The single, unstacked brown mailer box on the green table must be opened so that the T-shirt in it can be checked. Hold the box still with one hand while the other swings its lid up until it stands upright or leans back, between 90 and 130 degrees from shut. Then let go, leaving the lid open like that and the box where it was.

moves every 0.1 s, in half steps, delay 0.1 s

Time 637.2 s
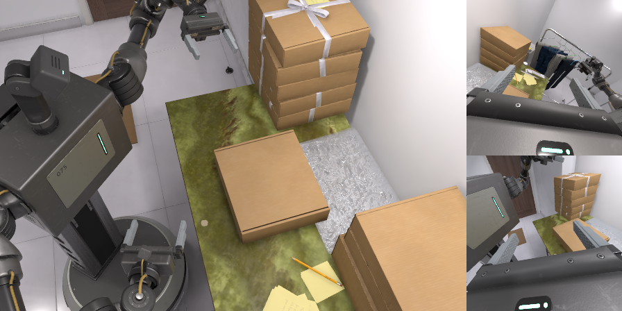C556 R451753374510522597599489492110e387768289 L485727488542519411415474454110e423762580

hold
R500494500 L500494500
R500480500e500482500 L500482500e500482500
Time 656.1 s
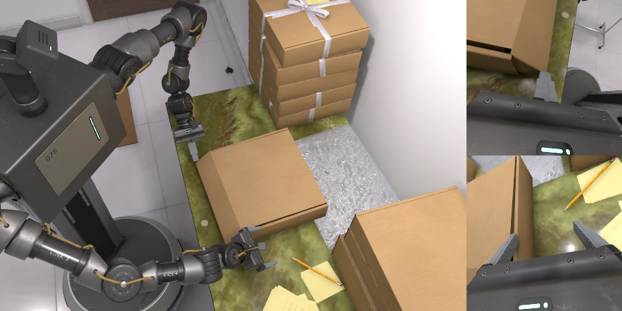C556 R521853400561567543541519411110e423788350 L459861488522571433405500468000e459760566

L501492494
L501492494
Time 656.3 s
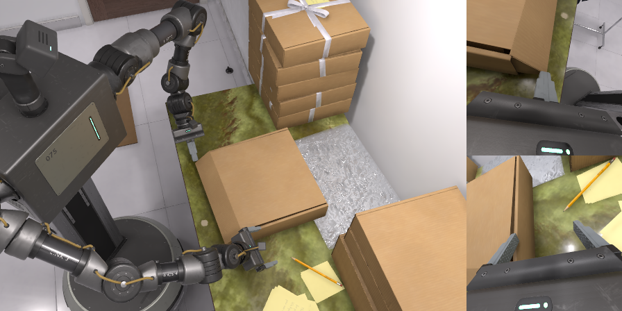C556 R521853400561567543541519411110e423788350 L458860488522571433405500468000e459759566

hold
R497528495 L503496495
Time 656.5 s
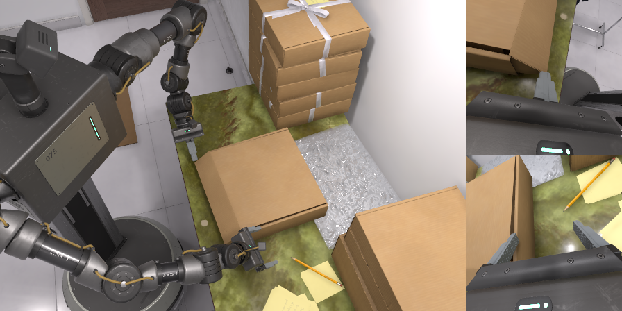C556 R521853400561567543541519411110e423788350 L458860488522571433405500468000e459759566

hold
hold
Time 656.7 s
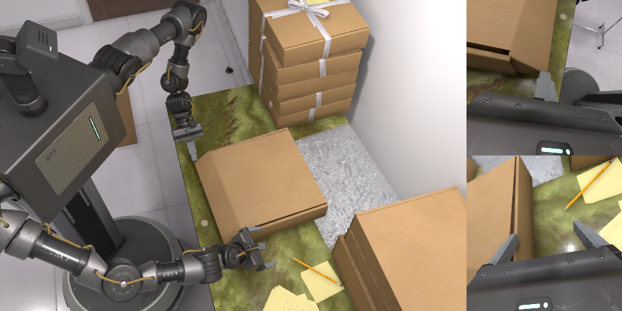C556 R521853400561567543541519411110e423788350 L458860488522571433405500468000e459759566

hold
L492502506
L481504512496498501500
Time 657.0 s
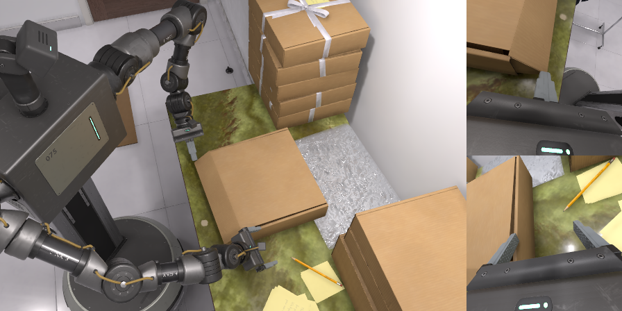C556 R521853400561567543541520411110e423788350 L458860488522571433405500468000e459759566

L471502508491492504500
L472498495484484508500
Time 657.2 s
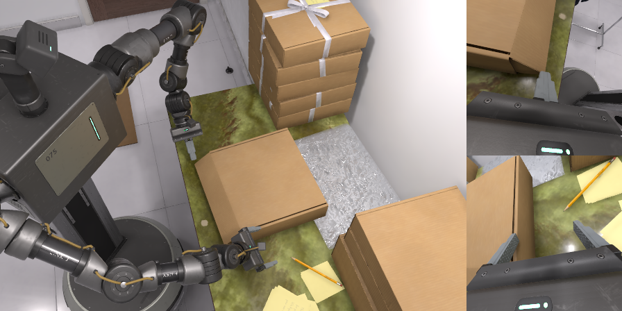C556 R521853400561567543541520411110e423788350 L455860489522570432405499468000e457760567

L471492483479478511500
L471492477474474512500
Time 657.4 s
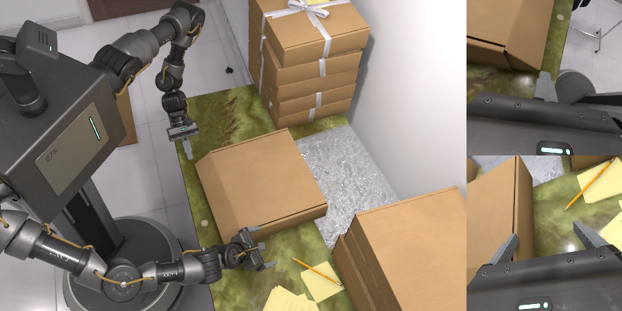C556 R521853400561567543541520411110e423788350 L453859489524568430407496464000e457761567

L474490471472472514500
L479492468472472516510
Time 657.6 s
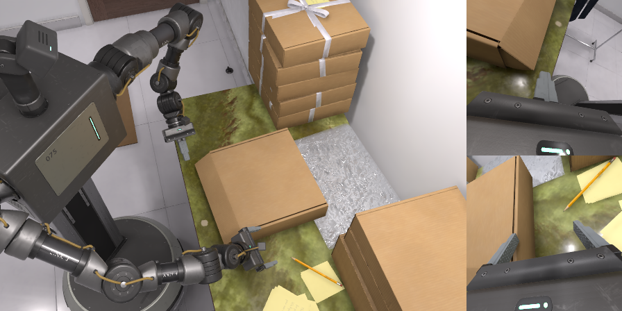C556 R521853400561567543541520411110e423788350 L449858486528562426412487455000e453767567

L488492466472472514508
L493492461472472514512
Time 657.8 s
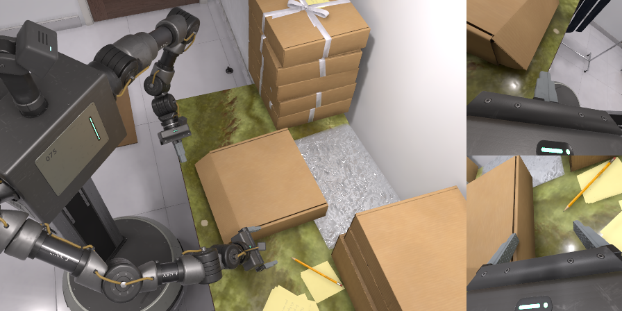C556 R521853400561567543541520411110e423788350 L447857483532556424417478449008e450772566

L499492461472472514500
L506492458472472514512
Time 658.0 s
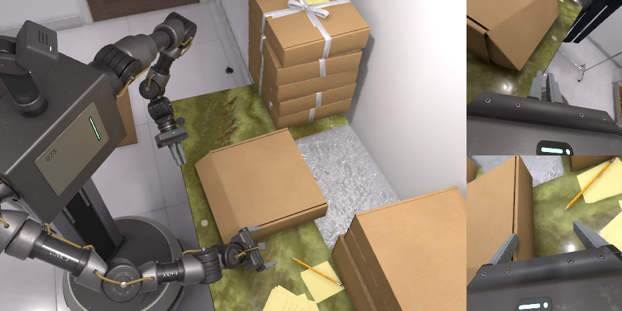C556 R521853400561567543541520411110e423788350 L446856480537550422423470444006e447776565

L510494459472472514500
L512494458472472514507
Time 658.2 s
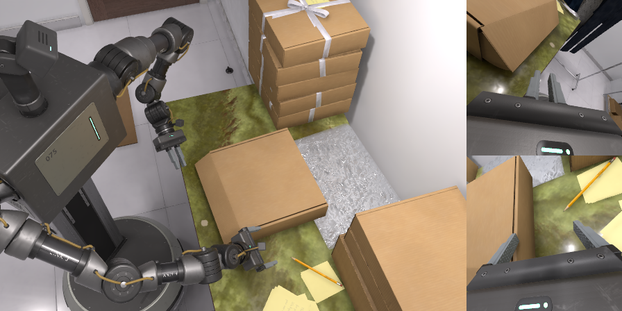C556 R521853400561567543541520411110e423788350 L447856476542545421430461440019e443781564

L515494456472472516500
L517494455472472516508
